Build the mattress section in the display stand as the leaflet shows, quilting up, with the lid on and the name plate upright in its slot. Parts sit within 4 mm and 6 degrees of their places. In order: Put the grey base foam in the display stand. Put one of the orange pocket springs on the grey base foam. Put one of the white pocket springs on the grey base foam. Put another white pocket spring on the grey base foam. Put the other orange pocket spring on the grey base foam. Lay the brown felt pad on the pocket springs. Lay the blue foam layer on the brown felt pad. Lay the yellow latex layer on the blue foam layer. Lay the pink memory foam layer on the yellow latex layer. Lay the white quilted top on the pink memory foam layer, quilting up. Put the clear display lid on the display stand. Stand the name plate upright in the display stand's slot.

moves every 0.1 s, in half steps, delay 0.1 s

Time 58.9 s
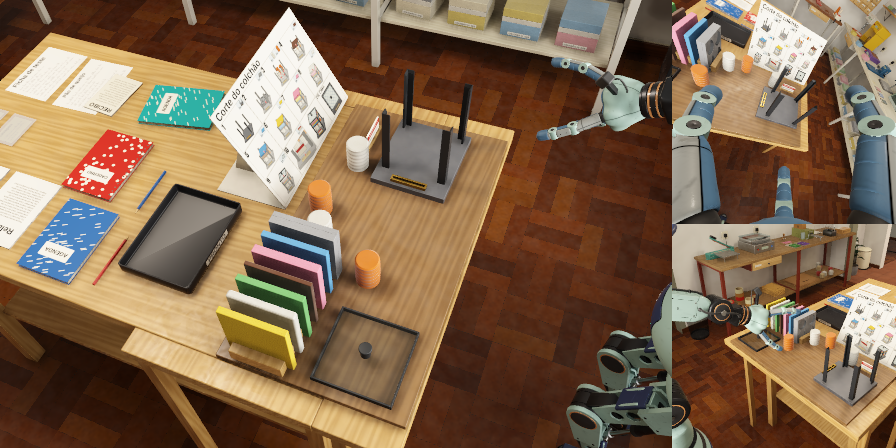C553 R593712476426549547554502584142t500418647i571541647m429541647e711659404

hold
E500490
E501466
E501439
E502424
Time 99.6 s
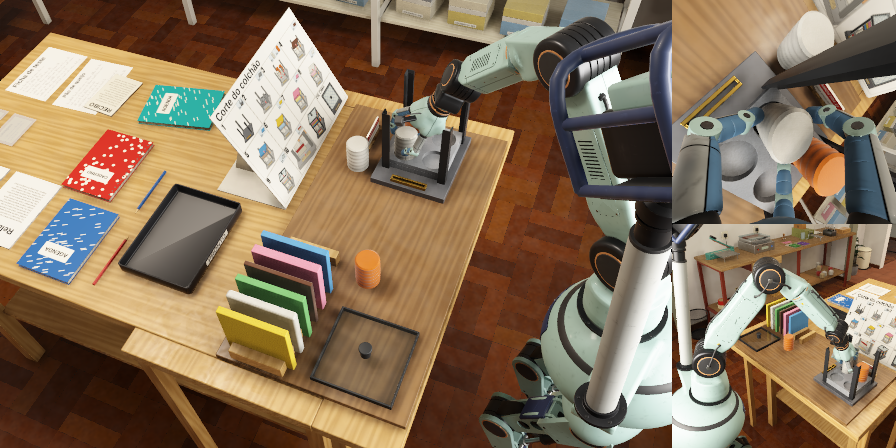C553 R527785531457588521512483598055t500465646i531518646m470518646e587672462

hold
Rm499500500
hold
R500494500
R500482500
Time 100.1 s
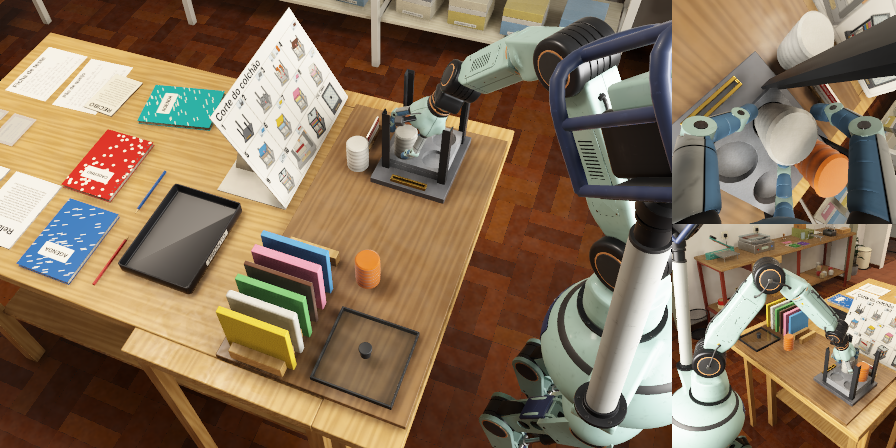C553 R527785531457588521512482598068t500458647i536521646m464521646e587672462

R500466500
R500450500
R500452500
R500476500
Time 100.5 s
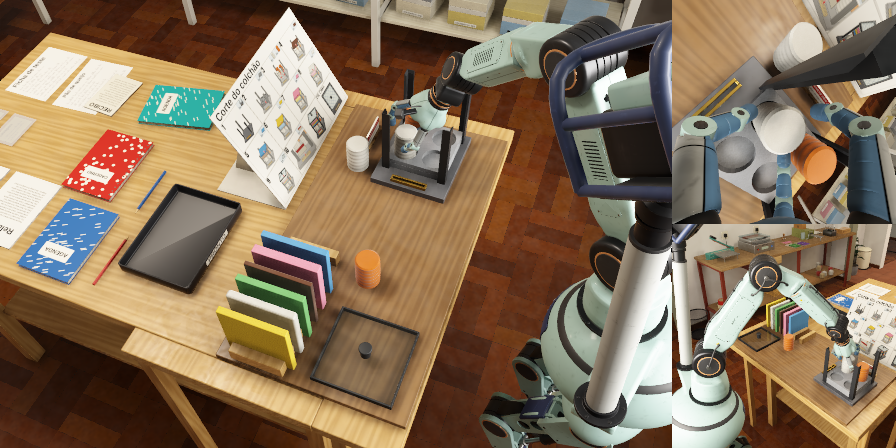C553 R527778531457588521512482598068t500458647i536521646m464521646e589669459

hold
hold
hold
R499470508491500501500t500498500i502501500m499501500
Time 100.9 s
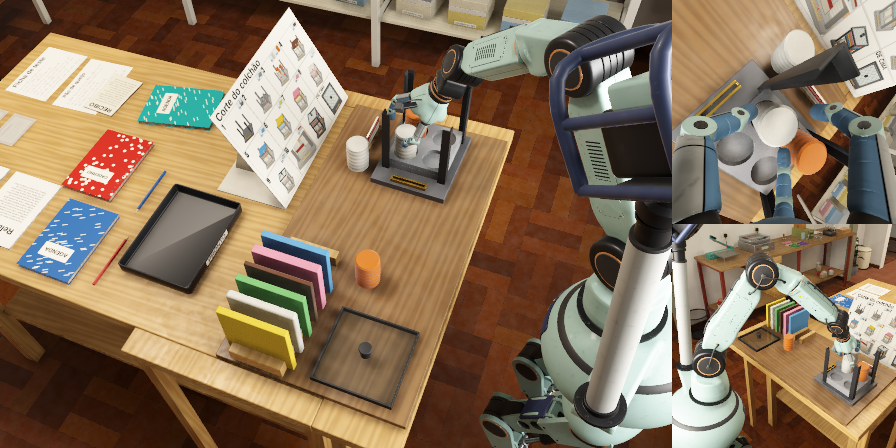C553 R527775531457588521512482598068t500458647i536521646m464521646e590668458

R498438516483502500500
R492416527475502497500
R480404533469502496500
R460412530465504497500
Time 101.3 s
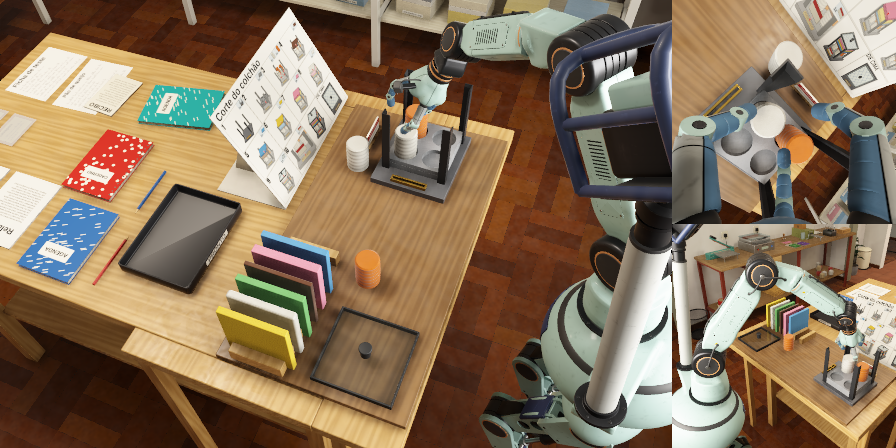C553 R527766533457589514512491599070t500457647i537522646m463521646e591669459

R437434524464506494500
R416480523465506495500
R410528521470504495500
R419566509471504493500
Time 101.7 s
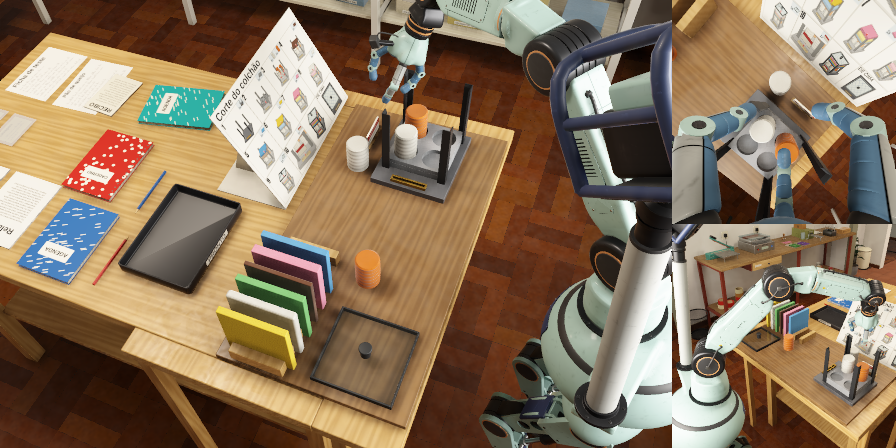C553 R515750539461592489517518597071t500456647i538522646m463522646e583681472

R433588491471504491500
R454594469472504489500
R468594455472504489500
R485578466481502493500
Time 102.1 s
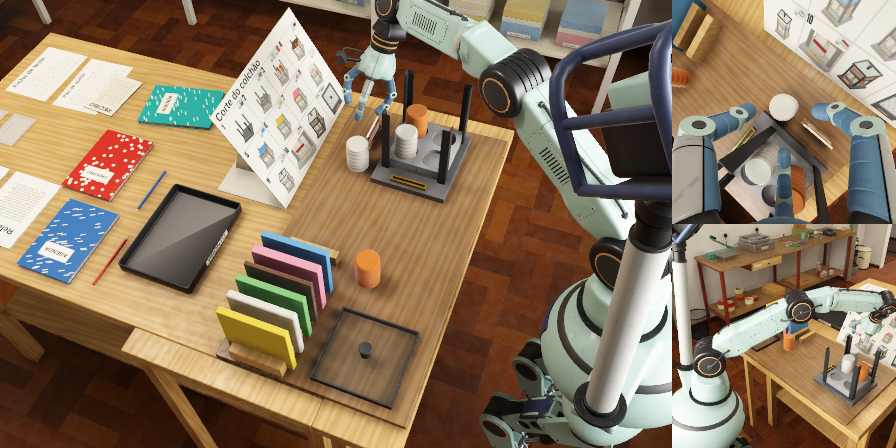C553 R501767536468590471522537590071t500456647i538522646m463522646e570706484

R494564483
R500536496498500499500
R501514498
hold
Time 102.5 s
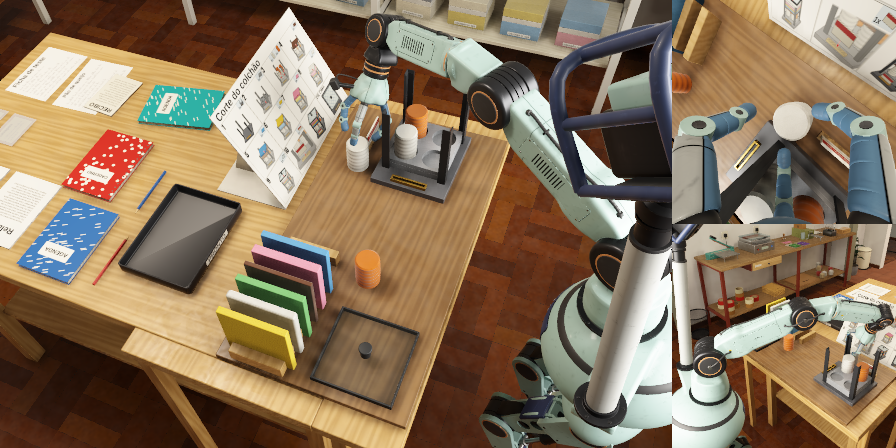C553 R499780532471588463524544586071t500456647i538522646m463522646e567712485

R500500500
hold
hold
R497516501
R497536501
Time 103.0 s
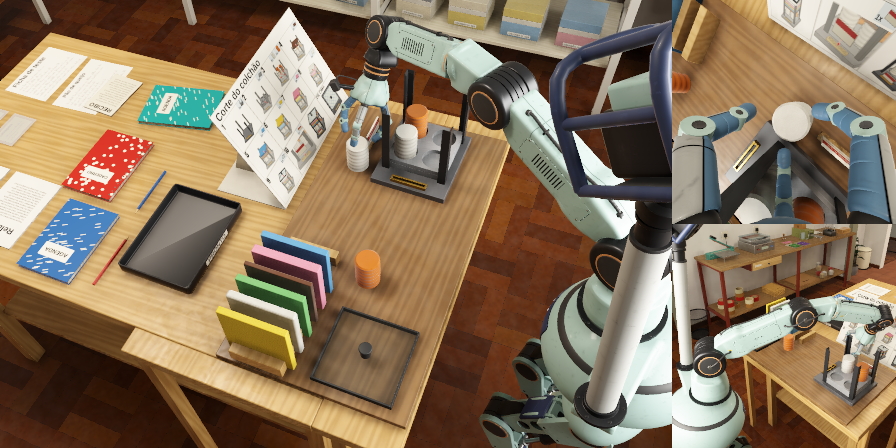C553 R499781532471588463524544586071t500456647i538522646m463522646e567712485

R497548501
R498550499
R500540500
R500524500
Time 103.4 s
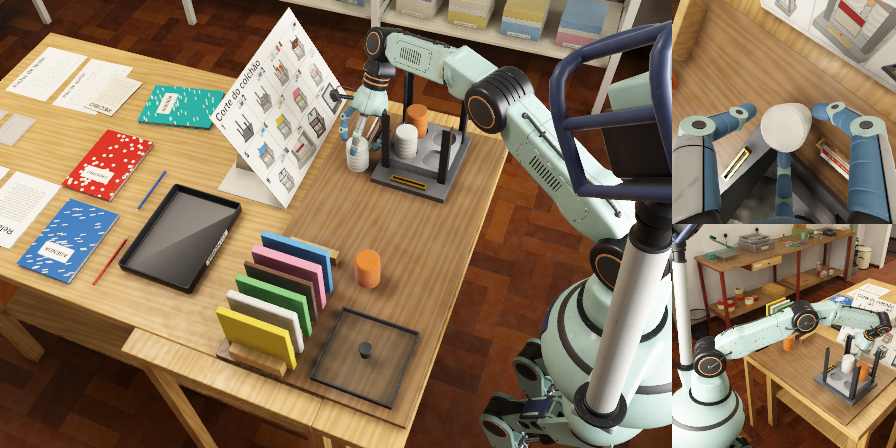C553 R498788532471588463524544586071t500456647i538522646m463522646e566716486

R500512500
hold
hold
hold
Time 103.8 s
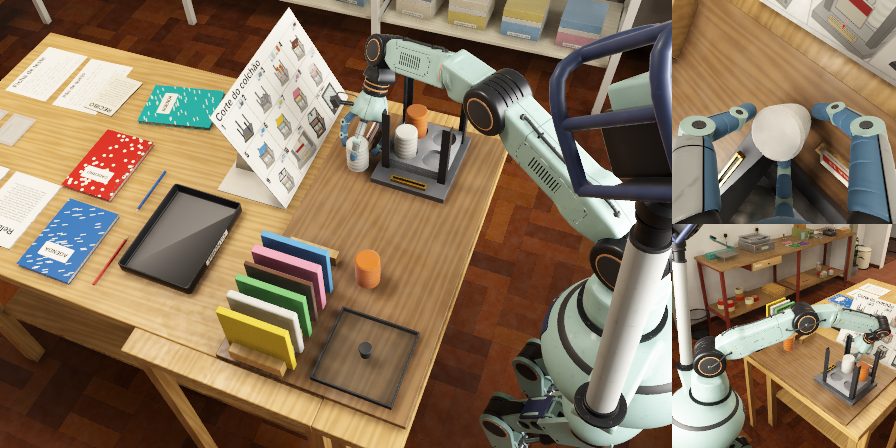C553 R498793532471588463524544586071t500456647i538522646m463522646e566718487

Rt500505500i496498500m504498500
hold
Rt500505500m504498500
Rt500505500i496498500m504498500
Rt500505500i496498500m504498500
Rt500505500i496498500m504498500
